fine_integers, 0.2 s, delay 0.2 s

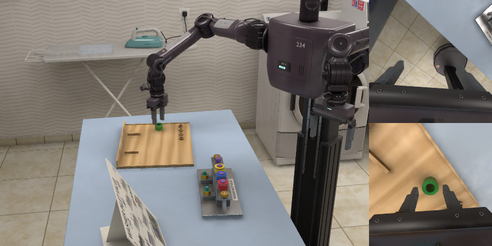R 298 -621 918, 0 0 -100, -97 -26 0, 50. L 400 344 1197, 0 0 -100, 0 -100 0, 110. Base. Camera 1603 1032 1861, -60 -68 -42, -74 67 -2
29756,-62051,91842,-24914,19104,88,5015,40023,34364,119739,-31411,-3,25,11000,0,0,0

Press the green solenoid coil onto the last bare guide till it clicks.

29833,-61869,91819,-24928,19109,81,5015,40029,34361,119737,-31415,-2,25,11000,-5,9,1
